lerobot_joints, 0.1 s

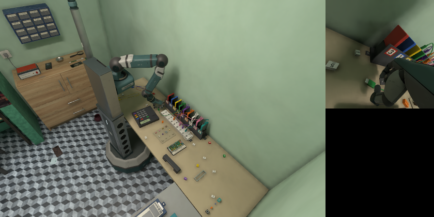R joints 44 78 131 -66 -2, 298 -207 29, -1 -2 -100, 74 -67 0, 13, tips 17 27 106, 18 66 107, 6 44 73. Torso joints 806. Base. Camera -488 -1052 1249, 49 49 -73, 72 -70 1
{"j1.pos": 43.6, "j2.pos": 77.6, "j3.pos": 131.2, "j4.pos": -66.0, "j5.pos": -1.8, "grip.pos": 13, "thumb_x.pos": 17.0, "thumb_y.pos": 26.9, "thumb_z.pos": 105.8, "index_x.pos": 17.5, "index_y.pos": 65.9, "index_z.pos": 106.7, "middle_x.pos": 6.3, "middle_y.pos": 43.7, "middle_z.pos": 72.7, "t1.pos": 806.2, "forward.pos": 0.0, "left.pos": 0.0, "turn_left.pos": 0.0}

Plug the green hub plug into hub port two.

{"j1.pos": 43.6, "j2.pos": 81.5, "j3.pos": 127.7, "j4.pos": -66.4, "j5.pos": -1.8, "grip.pos": 16, "thumb_x.pos": 17.0, "thumb_y.pos": 24.9, "thumb_z.pos": 106.6, "index_x.pos": 17.5, "index_y.pos": 68.9, "index_z.pos": 107.8, "middle_x.pos": 6.3, "middle_y.pos": 44.0, "middle_z.pos": 73.4, "t1.pos": 806.2, "forward.pos": 0.0, "left.pos": 0.0, "turn_left.pos": 0.0}
